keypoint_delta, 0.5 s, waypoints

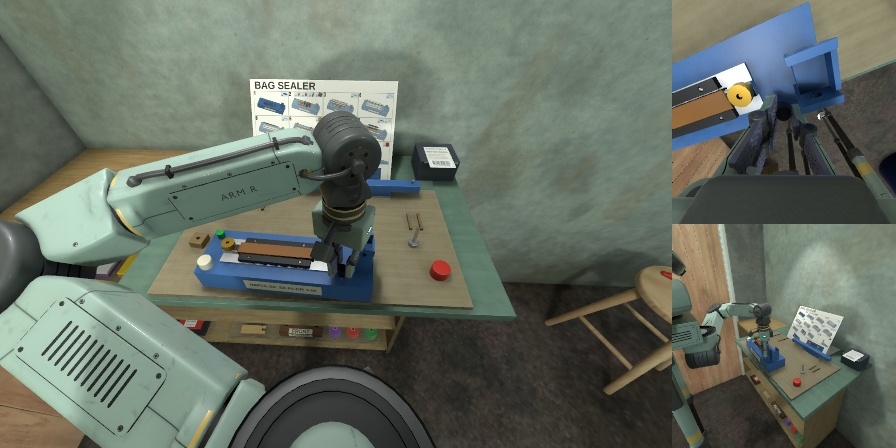R 12 410 280, 0 100 0, 90 -1 -44, 17. Base. Camera 520, 0 73 69, 100 0 0

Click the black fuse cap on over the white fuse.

R500511500508499496492500504 B500500500
